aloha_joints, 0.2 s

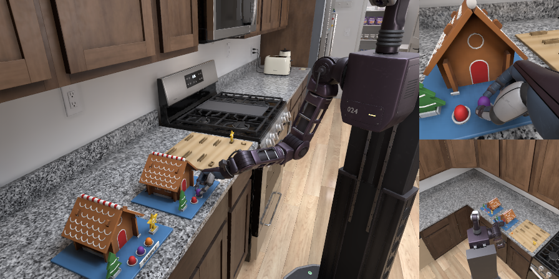R joints 7 11 1 92 -31 -64 111, 523 -333 948, 67 -1 -74, -1 -100 0, 7, tips 13 25 105, 13 51 105, 6 38 52, -9 35 47, -18 35 43. Torso joints 845. Base. Camera 995 409 1544, -53 -75 -41, -81 58 -1
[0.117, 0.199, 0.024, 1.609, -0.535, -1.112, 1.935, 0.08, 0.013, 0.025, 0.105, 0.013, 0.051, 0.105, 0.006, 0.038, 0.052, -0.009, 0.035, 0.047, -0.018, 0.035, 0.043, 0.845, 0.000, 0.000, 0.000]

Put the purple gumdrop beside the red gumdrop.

[0.113, 0.201, 0.026, 1.614, -0.532, -1.112, 1.933, 0.00, 0.015, 0.037, 0.101, 0.015, 0.039, 0.102, 0.006, 0.038, 0.052, -0.009, 0.035, 0.047, -0.018, 0.035, 0.043, 0.845, 0.000, 0.000, 0.000]
